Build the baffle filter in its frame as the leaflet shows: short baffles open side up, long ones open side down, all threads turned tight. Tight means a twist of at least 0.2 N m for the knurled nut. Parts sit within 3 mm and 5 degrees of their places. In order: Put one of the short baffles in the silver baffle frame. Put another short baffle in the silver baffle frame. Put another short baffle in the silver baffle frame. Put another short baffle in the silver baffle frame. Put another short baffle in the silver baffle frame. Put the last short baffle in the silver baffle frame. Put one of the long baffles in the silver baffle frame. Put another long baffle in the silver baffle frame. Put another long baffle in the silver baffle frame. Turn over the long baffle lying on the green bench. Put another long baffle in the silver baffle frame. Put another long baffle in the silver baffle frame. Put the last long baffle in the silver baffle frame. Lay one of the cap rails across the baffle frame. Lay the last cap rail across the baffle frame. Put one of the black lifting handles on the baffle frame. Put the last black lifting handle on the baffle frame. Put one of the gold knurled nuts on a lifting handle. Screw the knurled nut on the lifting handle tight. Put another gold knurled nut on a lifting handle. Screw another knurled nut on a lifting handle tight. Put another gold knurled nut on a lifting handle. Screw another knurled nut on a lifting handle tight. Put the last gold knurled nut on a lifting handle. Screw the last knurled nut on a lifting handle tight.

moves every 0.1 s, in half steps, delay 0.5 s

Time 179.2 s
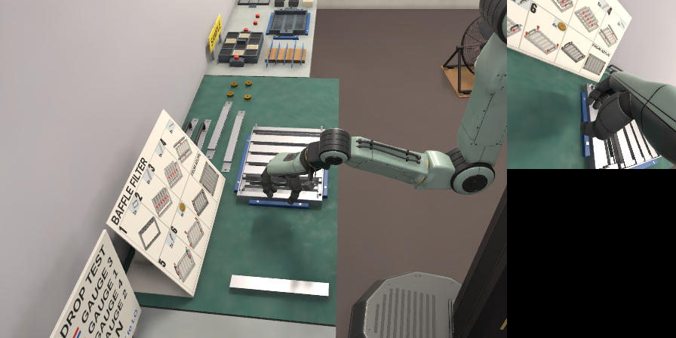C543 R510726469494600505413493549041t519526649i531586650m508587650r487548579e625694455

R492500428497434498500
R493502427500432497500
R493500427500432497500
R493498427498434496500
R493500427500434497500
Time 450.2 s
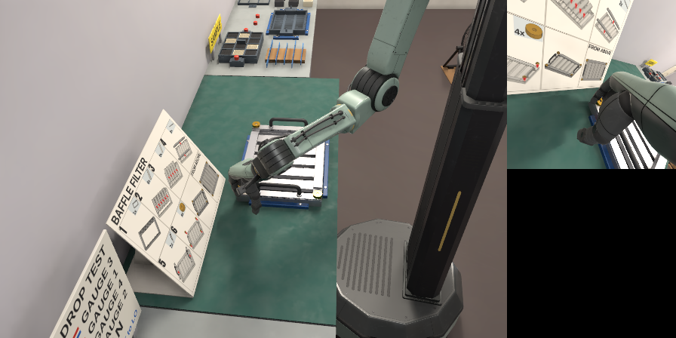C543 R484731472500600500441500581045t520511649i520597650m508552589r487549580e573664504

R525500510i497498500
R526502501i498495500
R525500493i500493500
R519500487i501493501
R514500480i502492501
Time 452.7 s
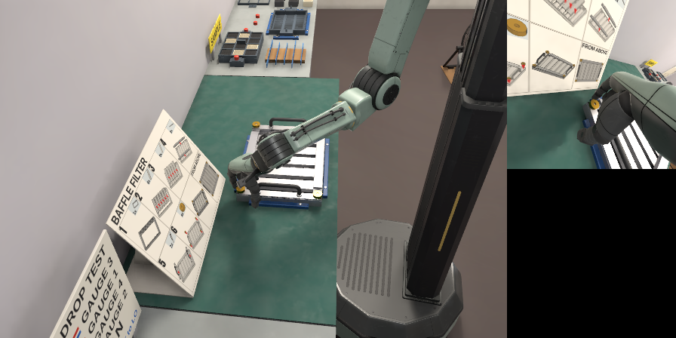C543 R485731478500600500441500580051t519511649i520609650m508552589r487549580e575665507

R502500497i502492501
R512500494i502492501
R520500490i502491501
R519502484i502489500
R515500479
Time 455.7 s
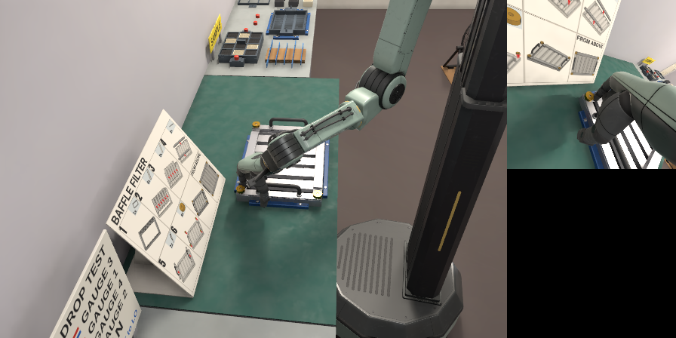C543 R491732478500600500441500581050t519511649i517607649m508552589r487549580e580667509

R480500493i500504499
R480498501
R479498505i499504500
R481500513
R484500518i499505500
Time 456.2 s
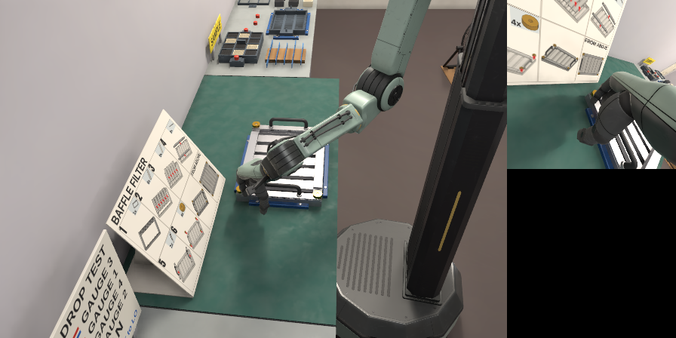C543 R490732471500600500441500581045t520511649i520597650m508552589r487549580e577666505

R493500524i499507500
R500500527i498507500
R509500526i498507500
R519502526i497506499
R523502519i497501499
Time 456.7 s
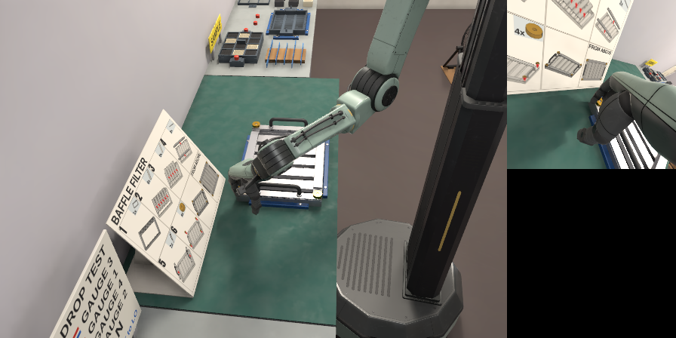C543 R484731472500600500441500581045t520511649i520598650m508552589r487549580e573664504

R525500510i497497500
R526502501i498494500
R523502495i499492500
R521500488i501492500
R517500480i502492501
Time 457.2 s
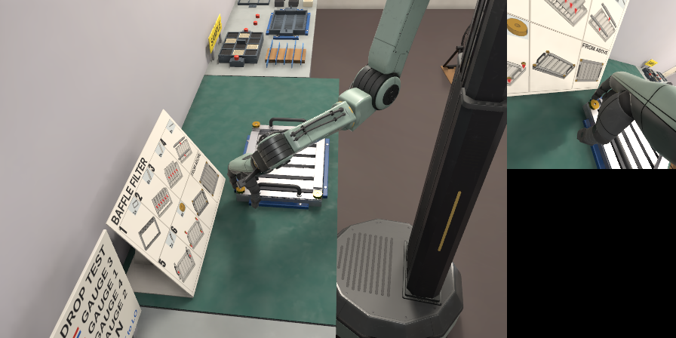C543 R485731478500600500441500580051t519511649i520609650m508552589r487549580e576665507

R509500474i502491501
R500498473
R491498474i503494500
R486500478i502498500
R482500484i501502500
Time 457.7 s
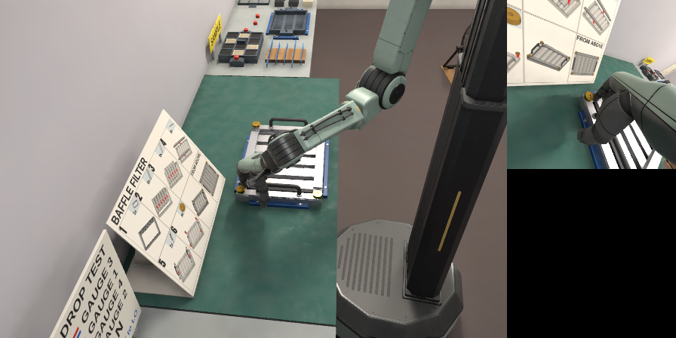C543 R491732478500600500441500581049t519511649i517606649m508552589r487549580e580667509

R480500493i500504500
R480498501i500504500
R481500506
R481500513i499504500
R484500518i499506500
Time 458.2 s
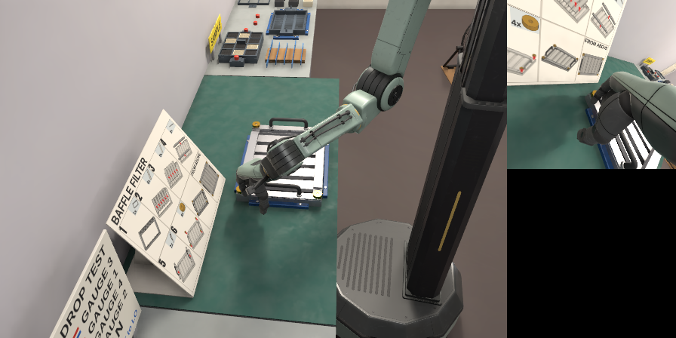C543 R490731471500600500441500581045t520511649i520597650m508552589r487549580e577666505

R492500514i499508500
hold
Ri498507500
hold
Ri498505499
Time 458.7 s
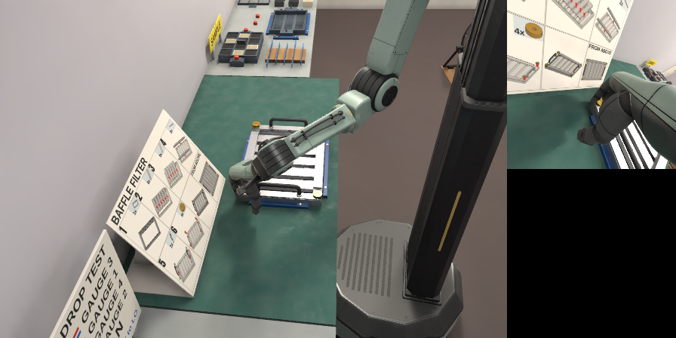C543 R484731472500600500441500581045t520511649i520597650m508552589r487549580e573664504

R501500508
R502500514i498502499
R502500514
R504500515i498501500
R507500515i498499500
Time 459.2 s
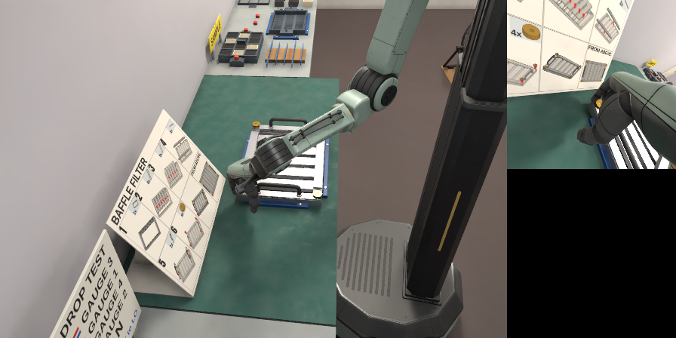C543 R484731473500600500441500580048t519511649i520603650m508552589r487549580e573664504

R511500513
R512502511i499496500
R512502511i499495500
R511500508i499493500
R514500505i499493500
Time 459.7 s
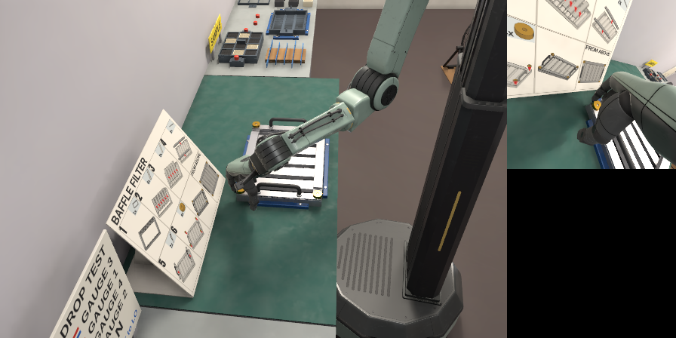C543 R483731476500600500441500580049t519511649i519606650m508552589r487549580e574665505

R515502503i500492500
R516500502i500491500
R516500499i501490500
R515500496i501489501
R515500493i501488501
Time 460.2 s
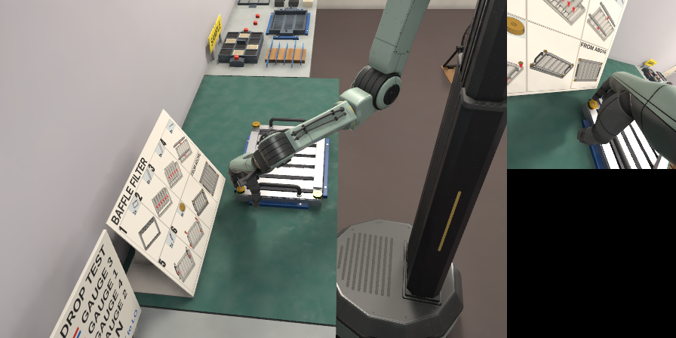C543 R485731479499600500441500581050t519511649i519607649m508552589r487549580e576666507

R513500492i502488501
R513500489i503488500
R509500487
R506500485i503490500
R504498483
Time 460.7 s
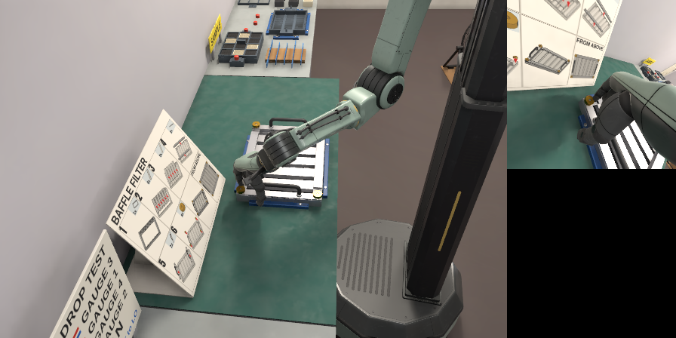C543 R489731479500600500441500581049t519511649i518605649m508552589r487549580e579666509

R503498482
R500500486i502500500
R501500488i501503500
R501500491i499507500
R500500490i498507500
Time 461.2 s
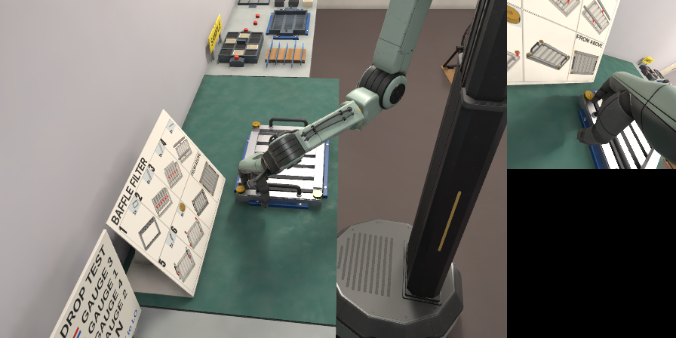C543 R492732478500600500442500581044t519511649i519595650m508552589r487549580e580667509

R497500490i499506500
R493500490
R491500491i500504500
R491500491i500504500
R491500496i500505500
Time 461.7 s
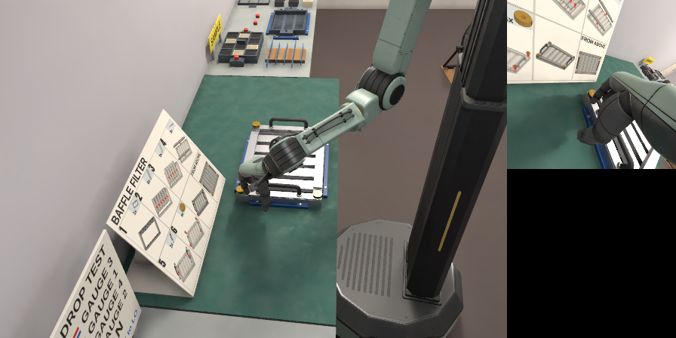C543 R492731474500600500441500581045t520511649i520597650m508552589r487549580e579666507

R488500496
R487500498i500506500
R487500501
R488500504
R489500505i500506500
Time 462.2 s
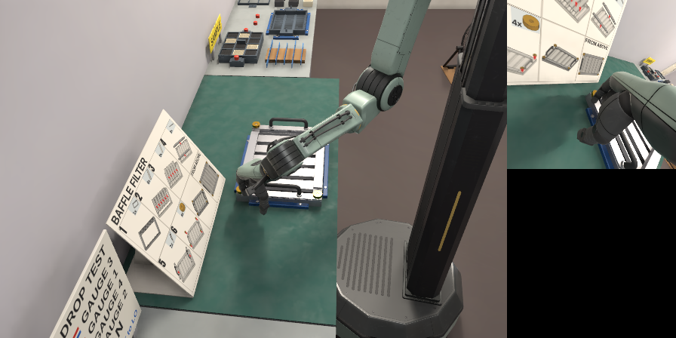C543 R490731471500600500441500581046t520511649i519600650m508552589r487549580e577665505

R488500506i500507500
R489500509i500508500
R489500512
R491500513i500511499
R492500514i500512499
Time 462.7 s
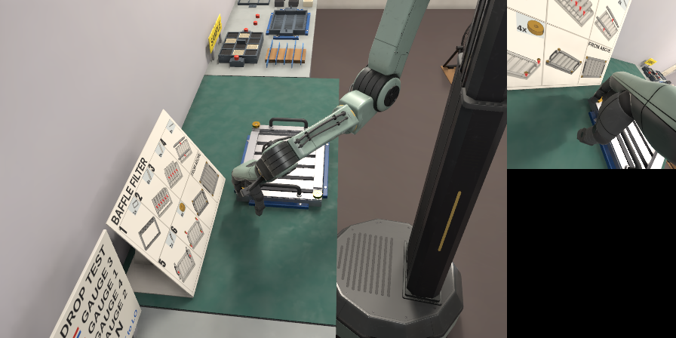C543 R487731471500600500441500581046t520511649i519599650m508552589r487549580e575665504

R494502515i499512499
R497502515
R501500516i498503499
R502500514i499499500
R502500511i499496500
